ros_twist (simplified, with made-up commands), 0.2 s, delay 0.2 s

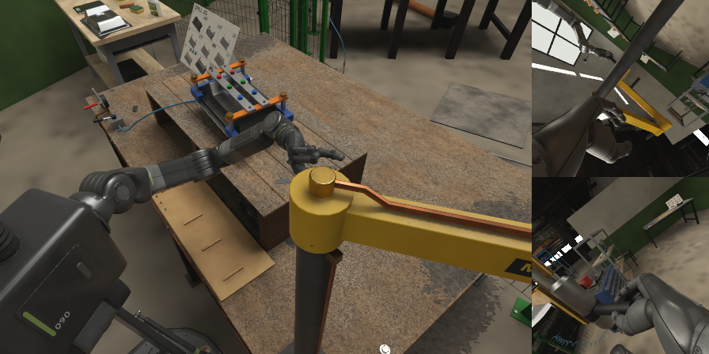R 563 -224 565, 73 62 -30, 65 -76 0, 16, tips 15 34 123, 21 63 125, 4 67 125, -12 61 122, -28 63 109. L 498 422 557, 96 -13 26, 13 99 0, 35, tips 15 -22 125, 24 -72 126, 6 -72 126, -10 -40 66, -22 -39 60. Base. Camera 576 -121 1090, -28 63 -73, 93 36 -5

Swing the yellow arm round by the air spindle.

right_twist: {linear: {x: 0.000, y: 0.002, z: 0.000}, angular: {x: 0.00, y: 0.00, z: 0.00}}
right_gripper: {position: 0.001}
right_thumb: {thumb_x: 0.000, thumb_y: 0.000, thumb_z: 0.000}
right_index: {index_x: 0.000, index_y: 0.000, index_z: 0.000}
right_middle: {middle_x: 0.000, middle_y: 0.000, middle_z: 0.000}
right_ring: {ring_x: 0.000, ring_y: 0.000, ring_z: 0.000}
right_little: {little_x: 0.000, little_y: 0.000, little_z: 0.000}
left_twist: {linear: {x: 0.000, y: 0.000, z: 0.000}, angular: {x: 0.00, y: 0.00, z: 0.00}}
left_gripper: {position: 0.035}
left_thumb: {thumb_x: 0.000, thumb_y: 0.000, thumb_z: 0.000}
left_index: {index_x: 0.000, index_y: 0.000, index_z: 0.000}
left_middle: {middle_x: 0.000, middle_y: 0.000, middle_z: 0.000}
left_ring: {ring_x: 0.000, ring_y: 0.000, ring_z: 0.000}
left_little: {little_x: 0.000, little_y: 0.000, little_z: 0.000}
cmd_vel: {linear: {x: 0.032, y: -0.020}, angular: {z: 0.03}}
